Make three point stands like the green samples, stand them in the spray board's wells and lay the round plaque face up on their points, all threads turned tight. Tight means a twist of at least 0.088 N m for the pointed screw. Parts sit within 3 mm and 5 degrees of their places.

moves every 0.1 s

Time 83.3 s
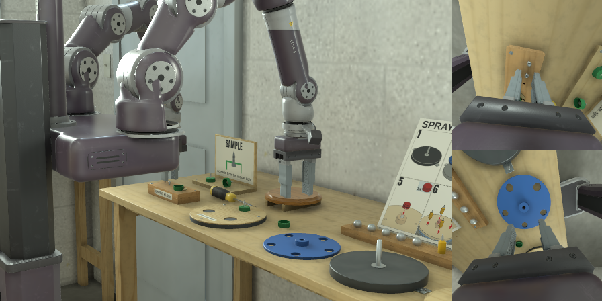C510 R543590584500600500411500454049e516470570 L463607706500600500581500559024e447488679

L499508499
L500504500
hold
hold
hold
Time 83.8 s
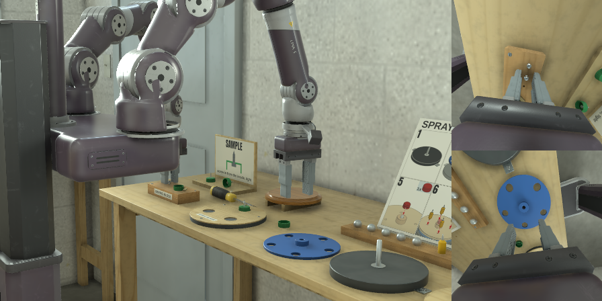C510 R543590584500600500411500454049e516470570 L463609706500600500581500559024e447490680

L499499499500500499476
hold
hold
hold
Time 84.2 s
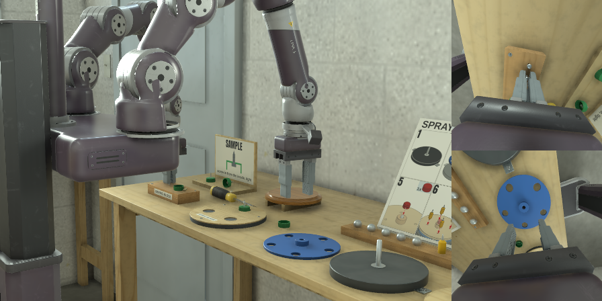C510 R543590584500600500411500454049e516470570 L463609706500600500581500559008e447489680

L500497499
L500494499
L500488499
L500481498
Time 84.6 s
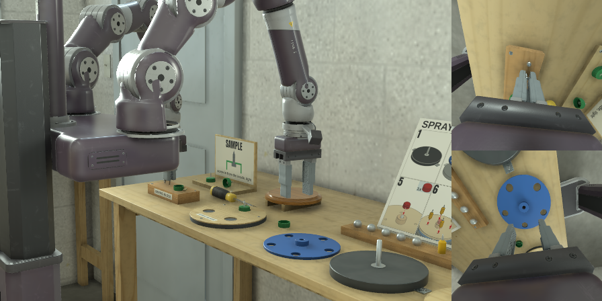C510 R543590584500600500411500454049e516470570 L463606706501600500581499559008e447488679

L503481492
L507485481
L511491472
L514496466
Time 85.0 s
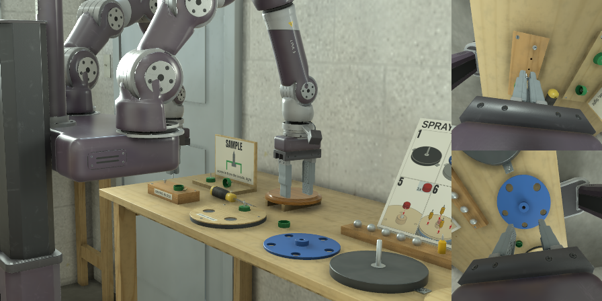C510 R543590584500600500411500454049e516470570 L467600697500600501581499559008e448481674

L514499467
L511499474500500500500
L506499484
L502500493
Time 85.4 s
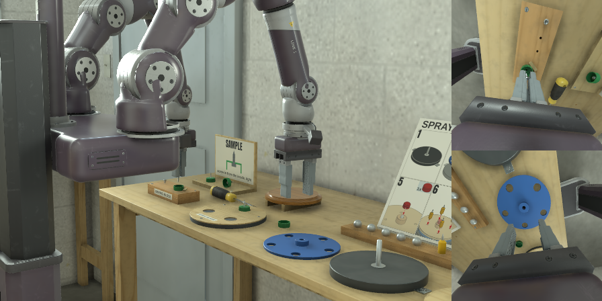C510 R543590584500600500411500454049e516470570 L471600688500600501581499559008e453479668

L500500498
hold
hold
L499504500
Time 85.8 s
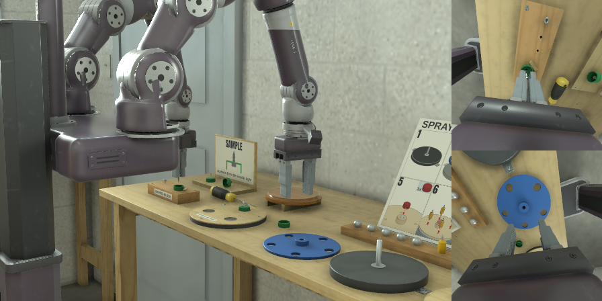C510 R543590584500600500411500454049e516470570 L471601688500600500581499559008e453479668

L500509500
L500511500
L500509500
L499507500
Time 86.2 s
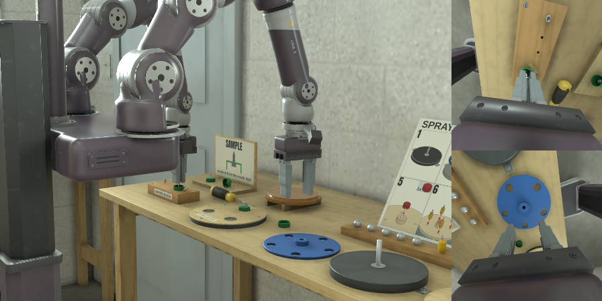C510 R543590584500600500411500454049e516470570 L471605688500600500581500559008e454483669

L499506500
hold
hold
hold
L499499499500500500538
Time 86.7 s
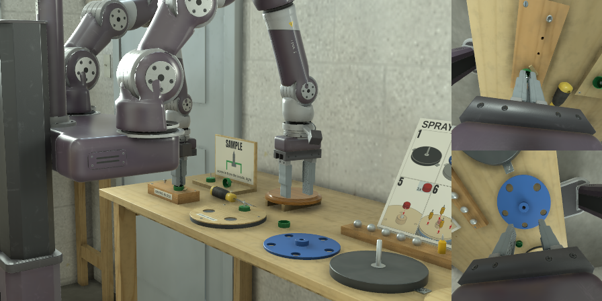C510 R543590584500600500411500454049e516470570 L471607688500600500581500559008e455485670

hold
hold
hold
hold
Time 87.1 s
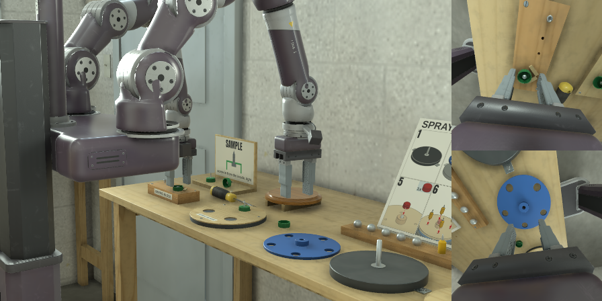C510 R543590584500600500411500454049e516470570 L471607688500600500581500559046e455485670

L500496500501500501500
L499494500503500502500
L498493499508500506500
L497493499513500510500
